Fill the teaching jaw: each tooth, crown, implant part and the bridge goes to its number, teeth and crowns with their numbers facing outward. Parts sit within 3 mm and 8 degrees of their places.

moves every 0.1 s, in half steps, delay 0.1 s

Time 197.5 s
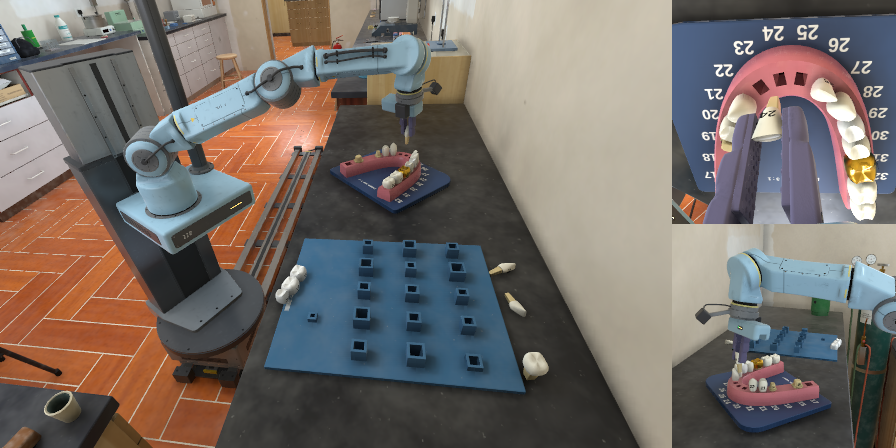C538 R543600466512599513573500431014e458563468

R500516503499502496500
R500526500
R500532500499500499500
R500532500
R499524501
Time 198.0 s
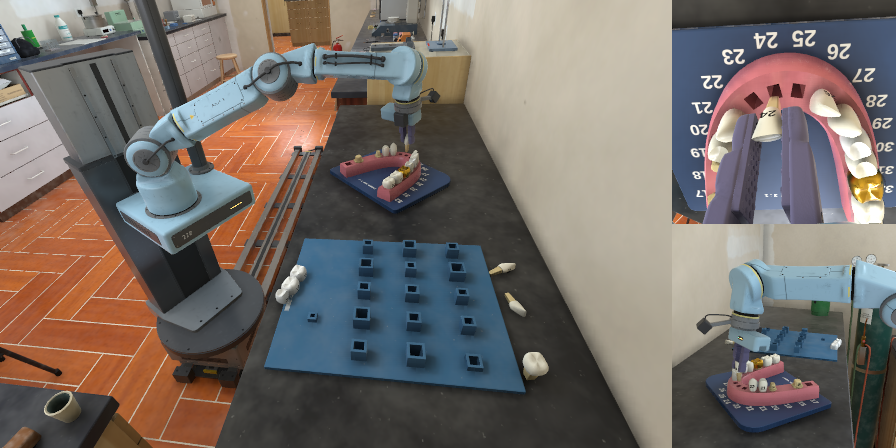C538 R543606466514598511572497430014e456560472

R500518500
R500516500
R500520500
R500520500
R500518500
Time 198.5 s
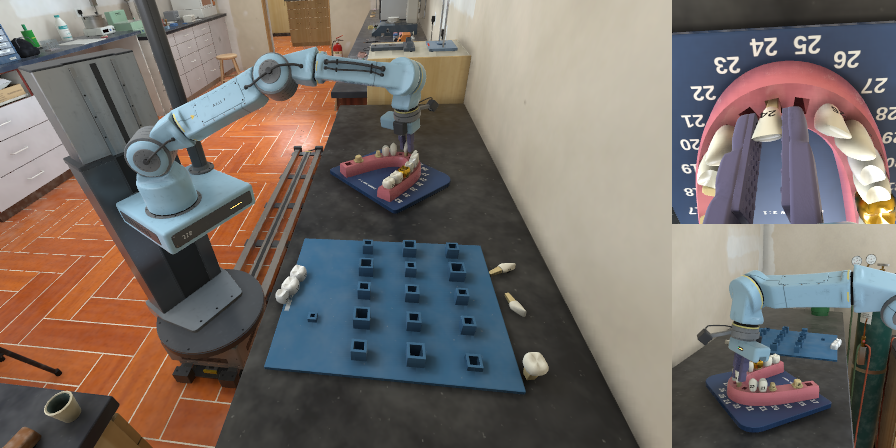C538 R543612466514598511572497430014e456560474

R500514500
R500510500
hold
hold
R499502499500500500510
R499502499500500500508
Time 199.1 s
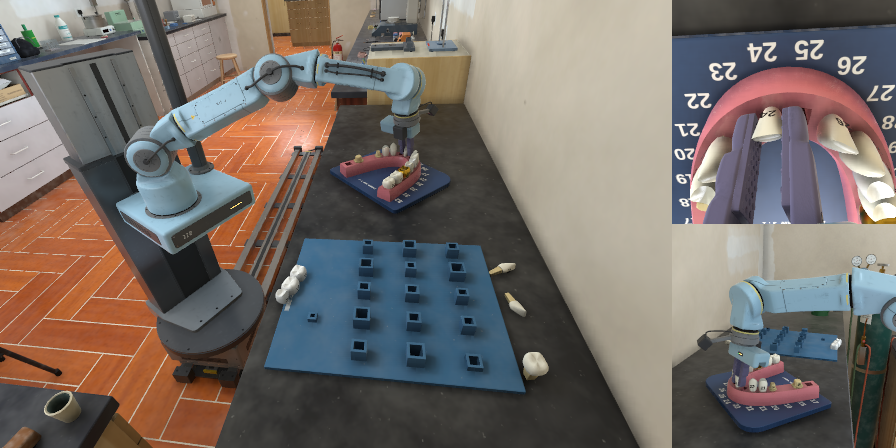C538 R543614466514598511572497430014e456561474

hold
hold
hold
R501496499
R503488497
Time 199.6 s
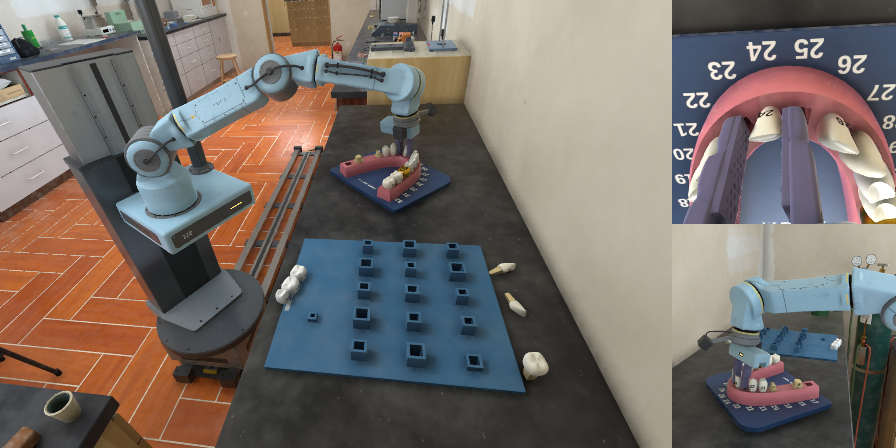C538 R543615466514598511572497430022e456561475

R503474497
R500462494500498500500
R495458477497486500500
R485464456494474500517
R473480426493454498500
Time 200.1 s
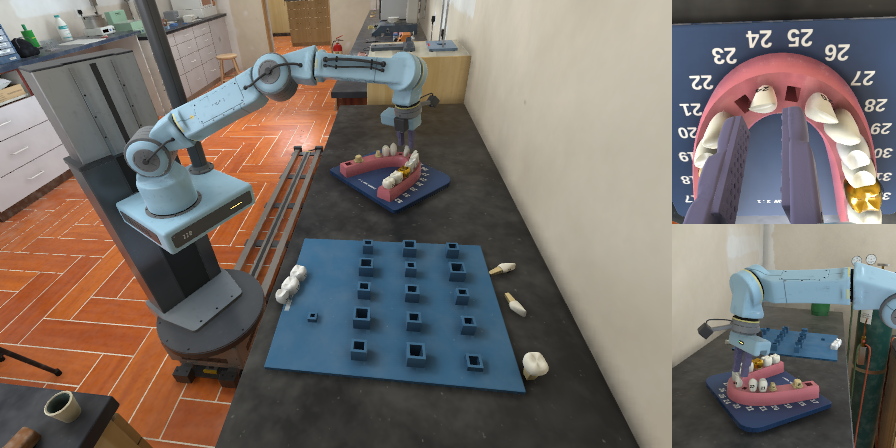C538 R543607464514598511575496434022e456560471

R462494400490438498500
R458504388487430498500
R456508386487426498500
R454508383489424500500
R454510381490424501500
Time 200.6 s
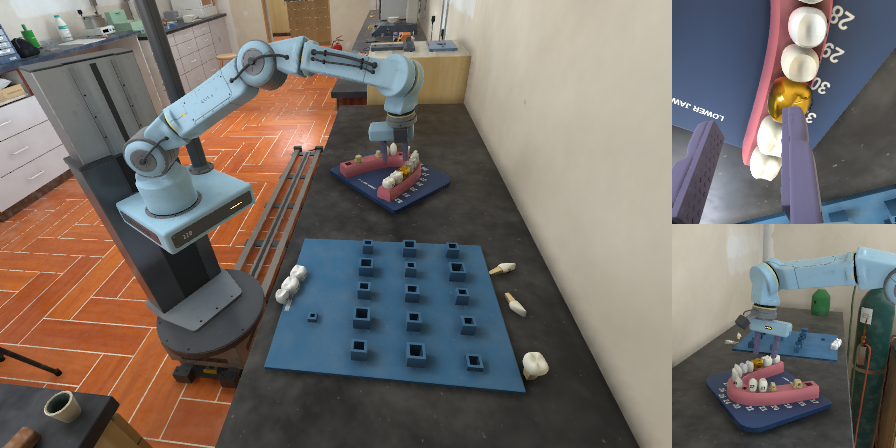C538 R533605437511599508599490486039e451549459

R455510382490424501500
R454512383490424501500
R455512382492424500500
R456512383493426501500
R455514385491426503500
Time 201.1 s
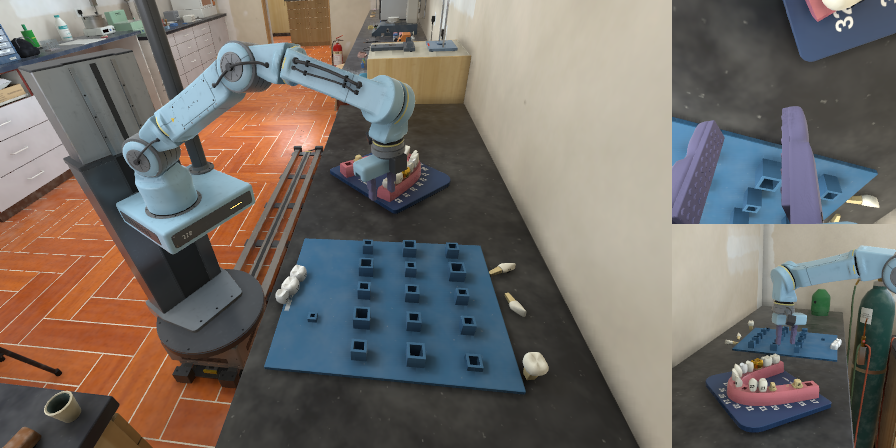C538 R520608404506600505582492556039e446547439

R454516383494426503500
R456518389494428503500
R459518392494430503500
R469514419497448503500
R482508450499468501500
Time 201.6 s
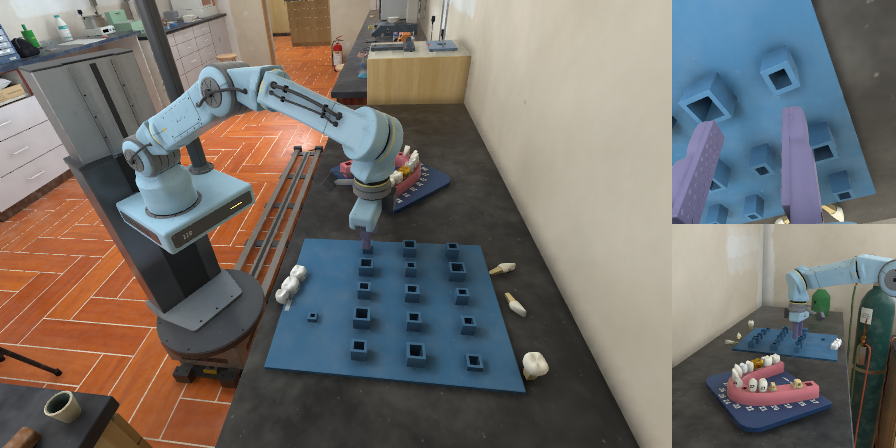C538 R508613373501600501527499596039e441553418

R492504477499484501500
R497502491
hold
hold
R500516500
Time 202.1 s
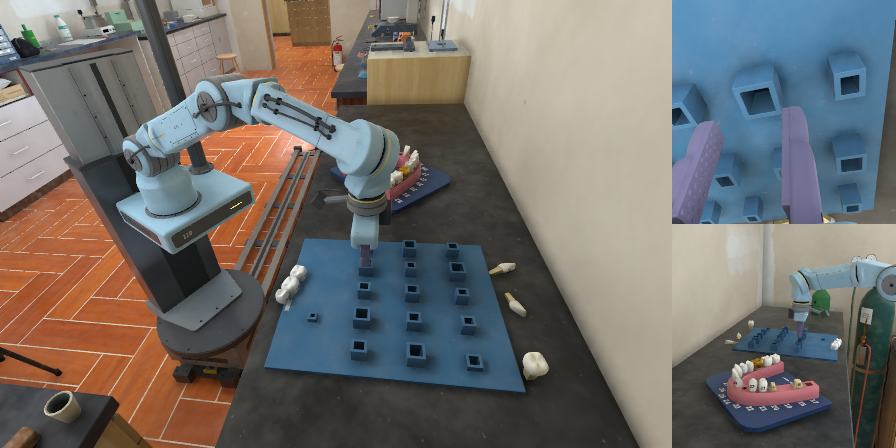C538 R506614366500600501513499599039e441556414

R500532500
R500538500e507508504
R499530499
R500520497
R499512493
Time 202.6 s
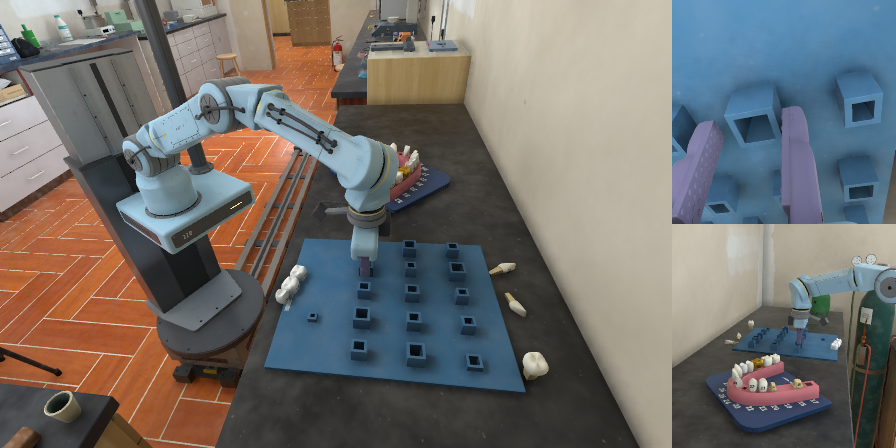C538 R506621366500600501513499599039e442558414

R499506496
hold
hold
R500500500500500500461
hold
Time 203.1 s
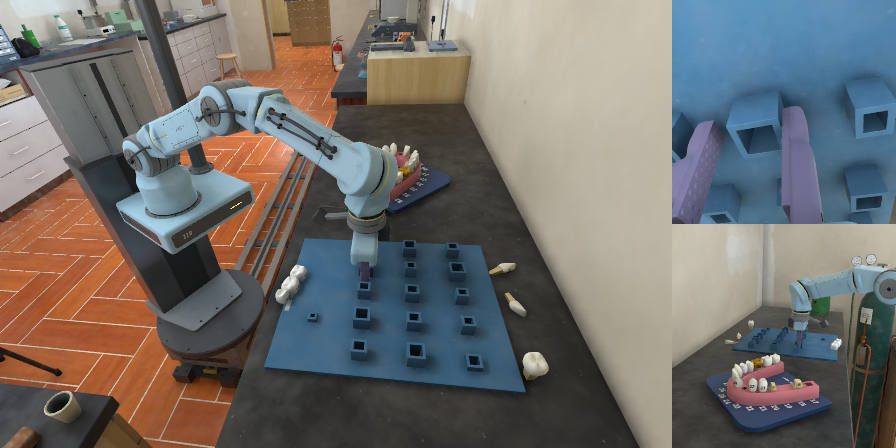C538 R506623365500600501513499599039e442559414

hold
hold
hold
hold
R492500500
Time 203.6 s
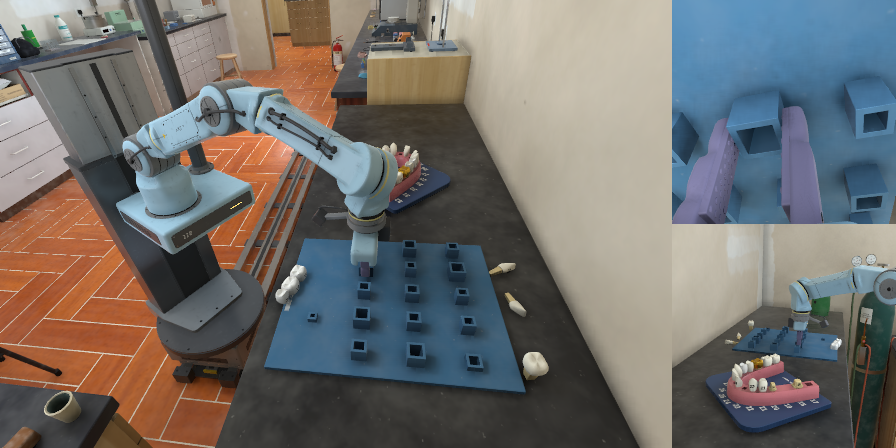C538 R506623365500600501513499599027e442559414

R482500501
R467500504500500500500
R455500505
R445500506
R439500506
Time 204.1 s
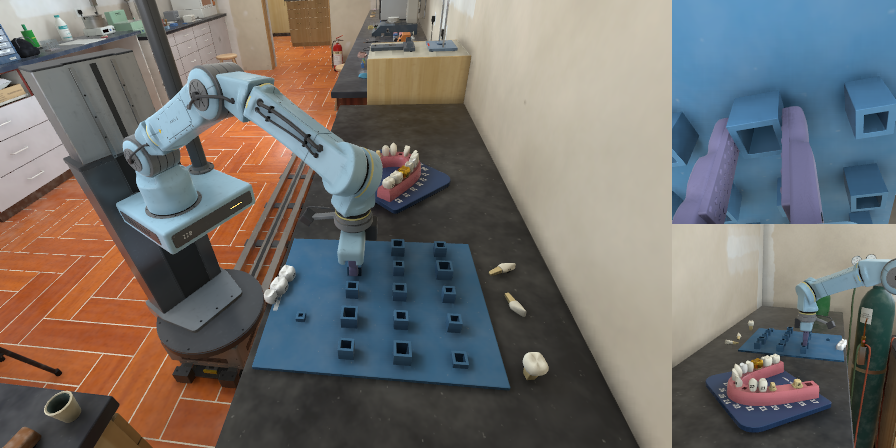C538 R498623366501600500511500599027e438551415

R436500509
R431500509
R428500509
R432500507
R442500506
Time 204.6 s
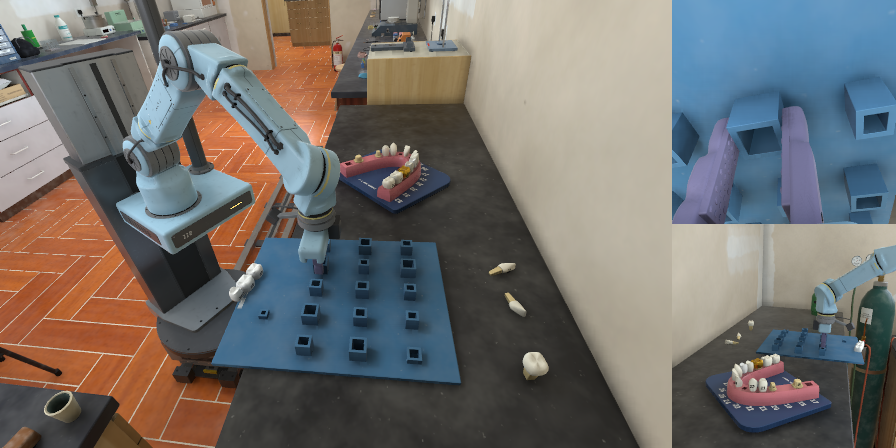C538 R481623369501600500511500599027e428537417

R453500506
R472500502
hold
R497500500
hold
R497500500501502501510
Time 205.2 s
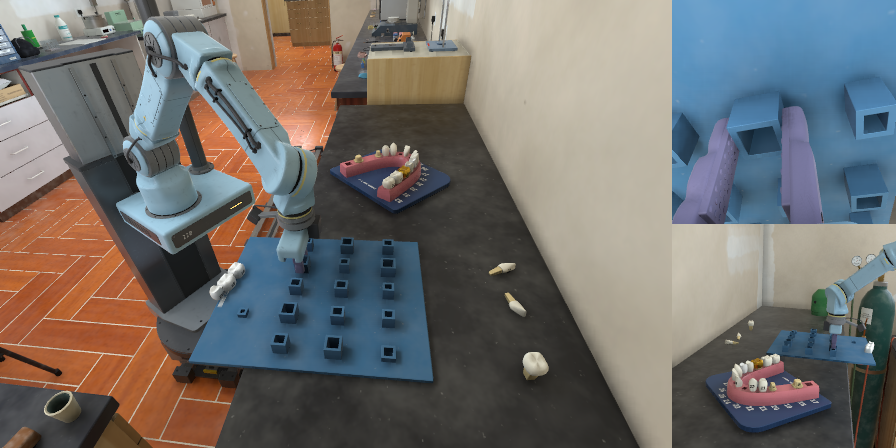C538 R474623370501600500512500599027e423531418

hold
hold
hold
hold
R501496501
R500492503
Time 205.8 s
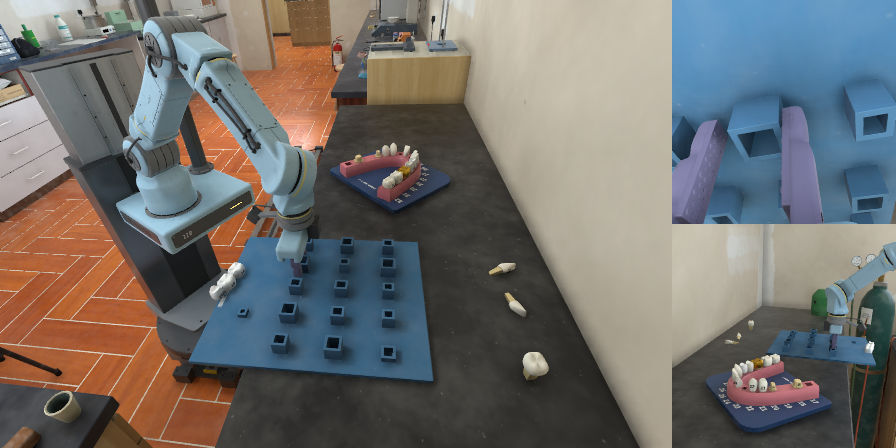C538 R473623370500600501512499599037e423531418

R499480504500498500500
R494472503500494500500
R480470497500482500500
R462474490500466500504
R442482484500448500500
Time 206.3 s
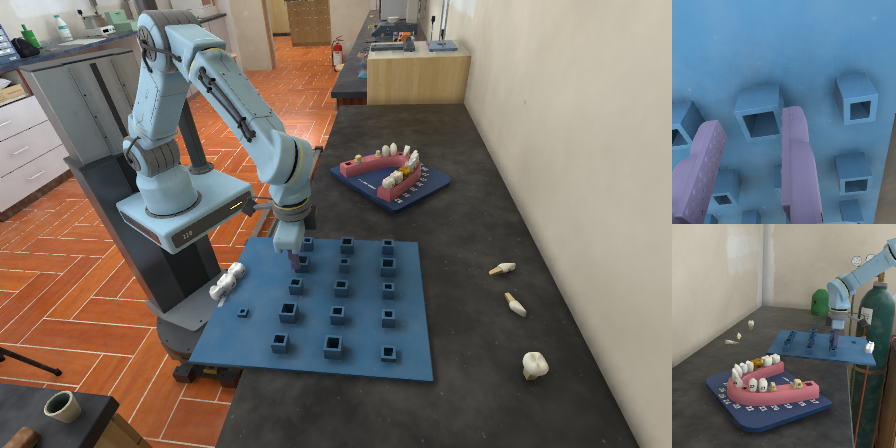C538 R471618370500600501506499600037e420528419

R430488479500436500500
R423492478500432500500
R423492478500430500500
R423492478500428500500
R423494478500430500500
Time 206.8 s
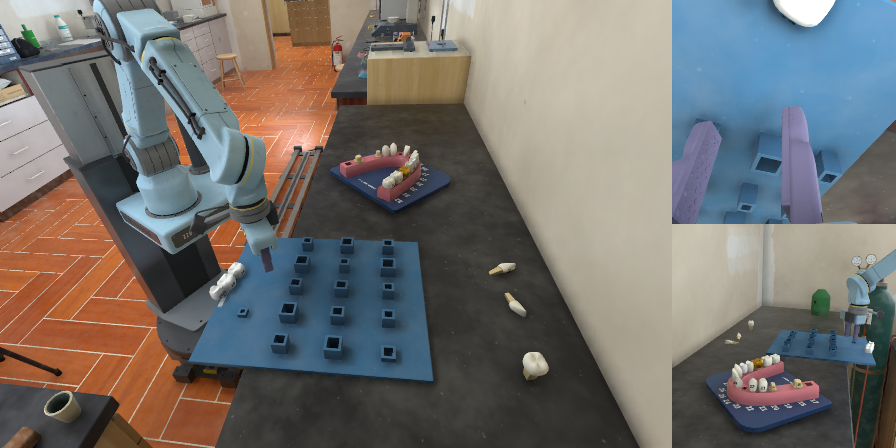C538 R453614365500600500449500586041e405521415

R425496481500434500500
R432500482500440500500e458488494
R449500485500452500500
R469500491500470500500
R483500494500486500500
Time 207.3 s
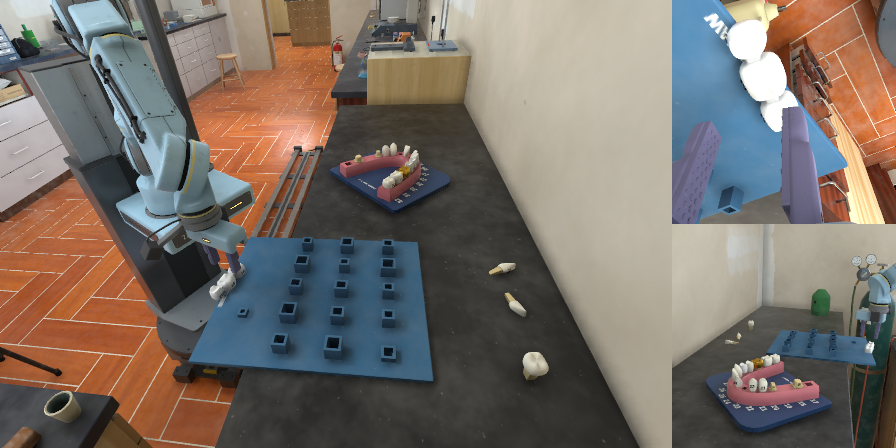C538 R434613360500600500410500544041e392517412

hold
hold
hold
hold
R504514499500498500500
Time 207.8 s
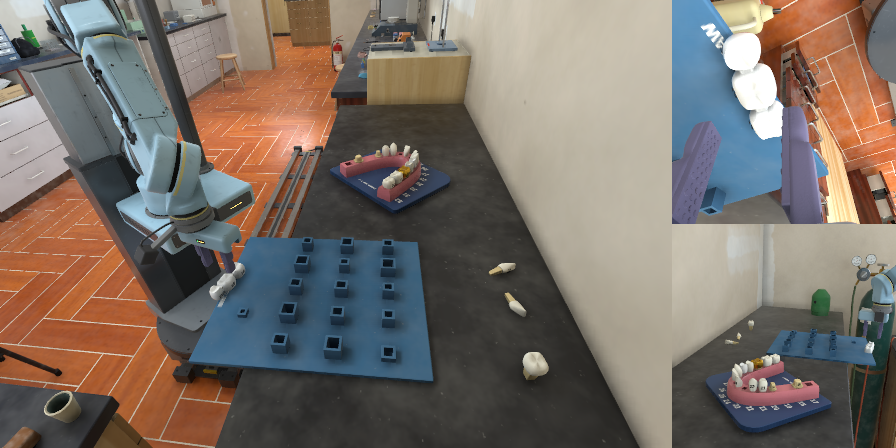C538 R432613359500600500408500538041e391517412

R506530497500496500500
R504538499
R500536500
R500530500
R501524499
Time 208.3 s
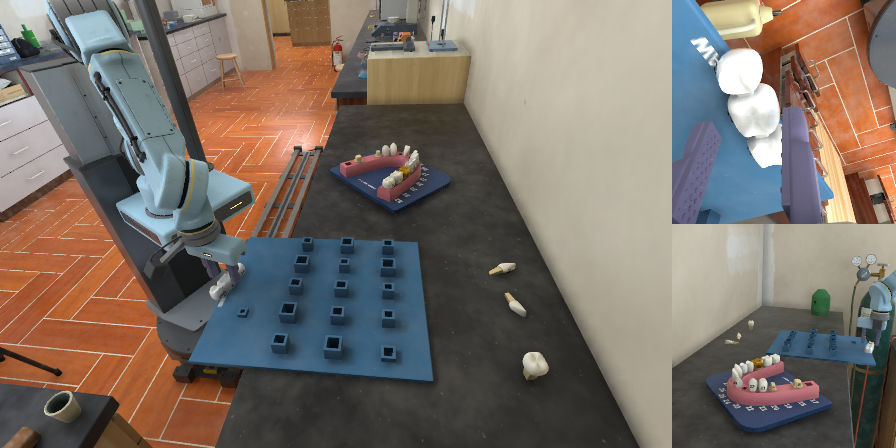C538 R433621358500600500407500536041e393520408

R504516499
R504508499
R503504497
hold
hold
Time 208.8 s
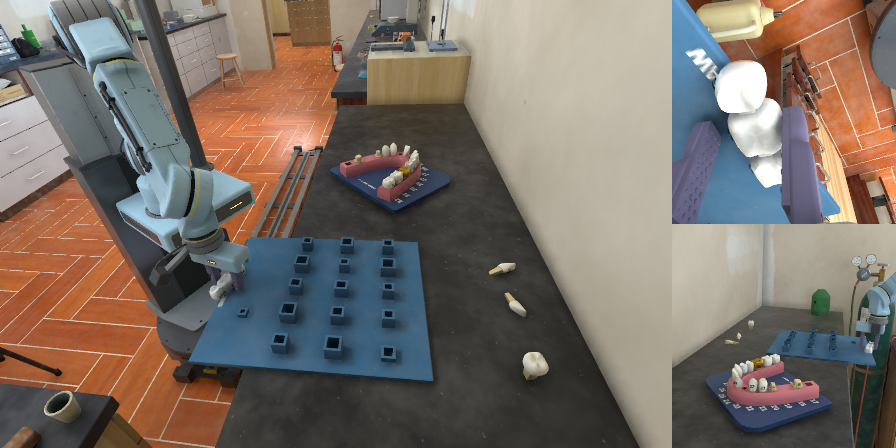C538 R433625358500600500407500536041e394522406

R500500500500500500460
hold
hold
hold
hold
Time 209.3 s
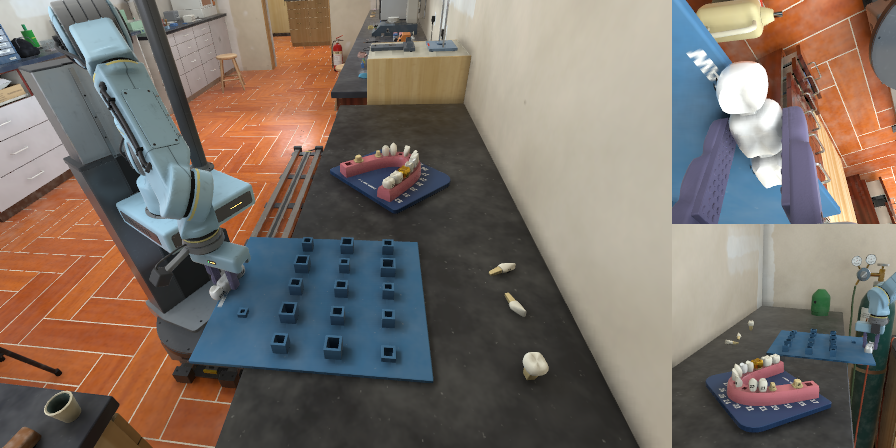C538 R433625358500600500407500536030e394522406

hold
R500494500
R501488501500504500500
R511484506500516500500
R521482510499530501500
R535484516499550501500
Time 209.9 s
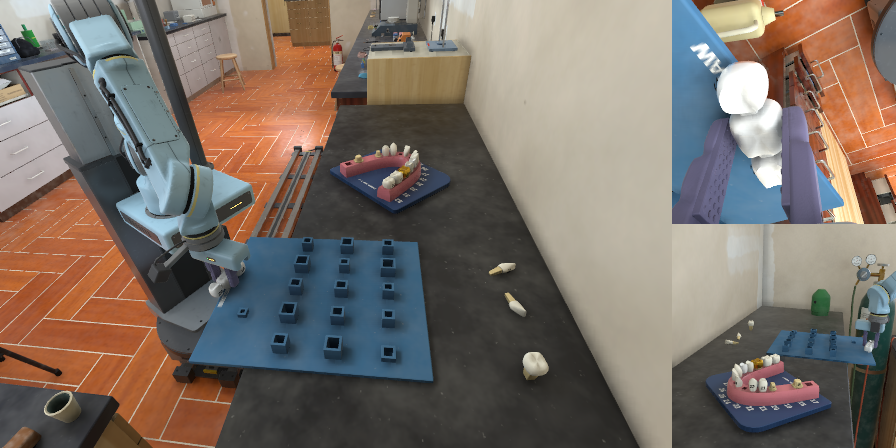C538 R434622358500600500409500541030e394521408

R545490520499564499500
R551494521499570499500
R545496520499568499500
R535498516499552499500
R523498509499534499500
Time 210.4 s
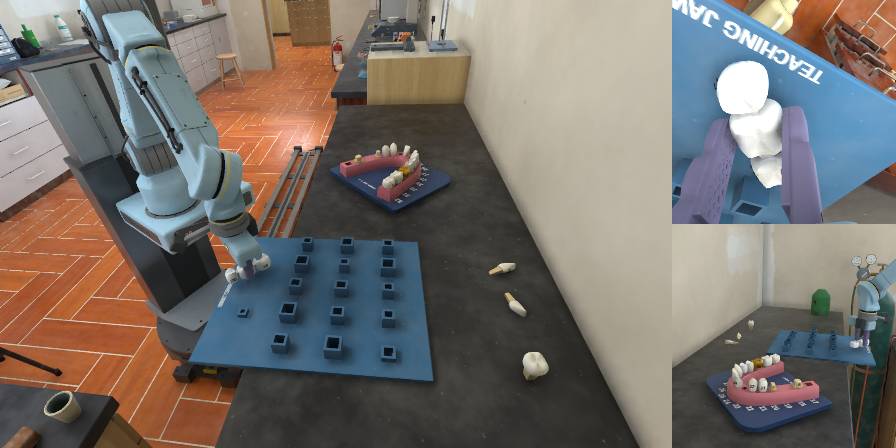C538 R446620363500600499447501585030e404521414

R510500504500516500500
hold
R500500500500500500500
hold
R500502500
R500514500
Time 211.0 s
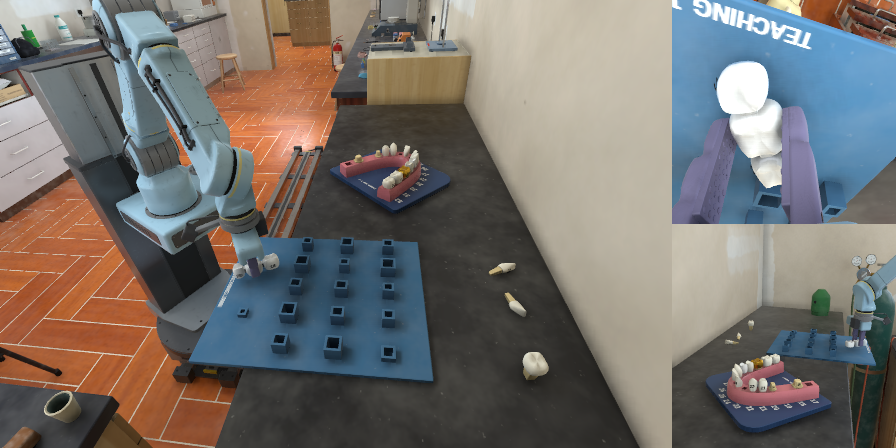C538 R449620365500600498461502592030e406521416

R500526500
R500524500
R500514500
hold
hold
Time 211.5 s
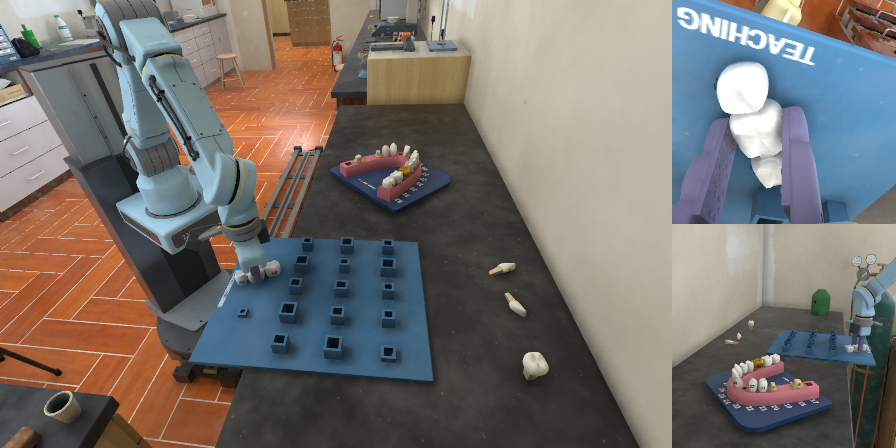C538 R449625365500600498460502592030e408523414

R501502499500500500510
R501502499500500500508
hold
R500500500
hold
R499496501
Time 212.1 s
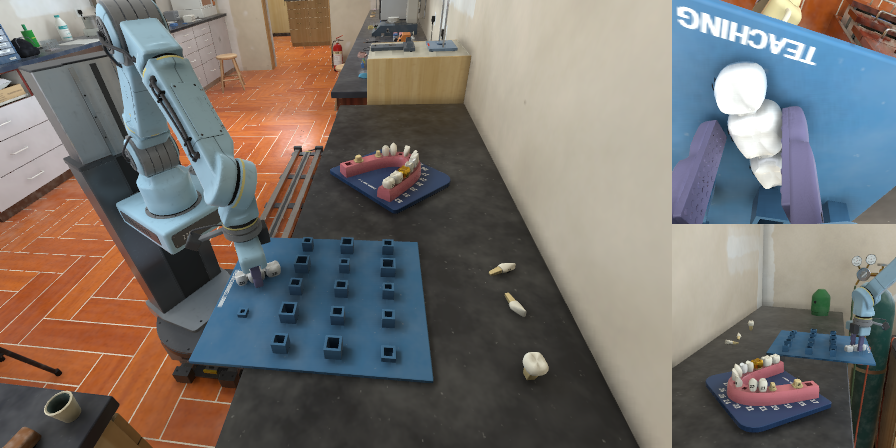C538 R449625365500600498460502592038e408523414

R497490503
R499478504501502499500
R500468503501508496500
R500466500503522492500
R500472497509538486500
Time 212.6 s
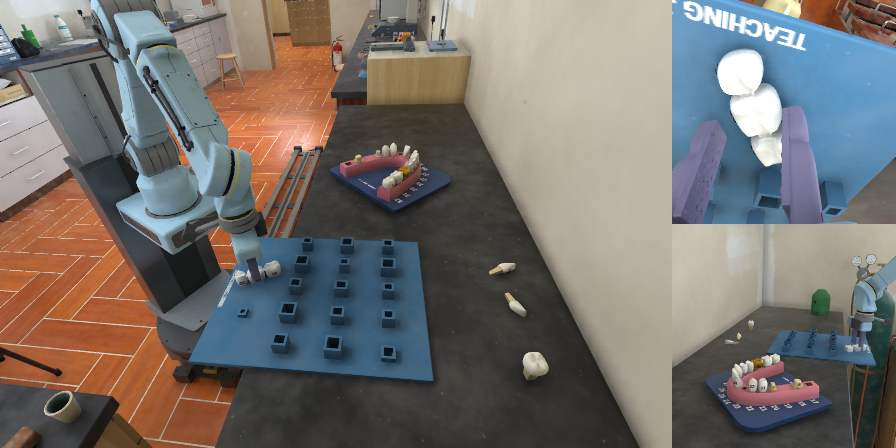C538 R449619365502600499465502594038e406521416

R501478496514552480500
R503484494519562479500
R503488494522566479500
R502488493526568478500
R500488494530564479500e485498490
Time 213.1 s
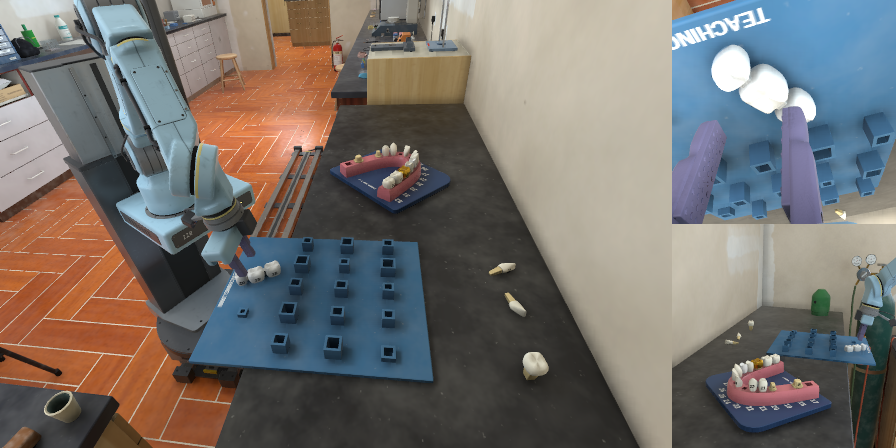C538 R449614364523597508518488598038e400519415

R500488494533564482500
R500488494536562485500
R497486491538562485500
R496488490541558485500
R496490490545556487497
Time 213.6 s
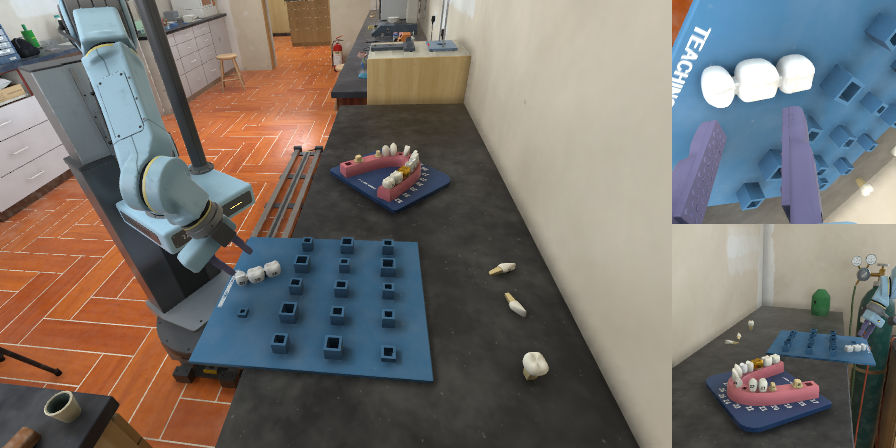C538 R449611362546587518564453561038e396519412

R493494490548554489500
R493496490550552491500
R490496490552550491500
R490498490555548491500
R487506487557546492500
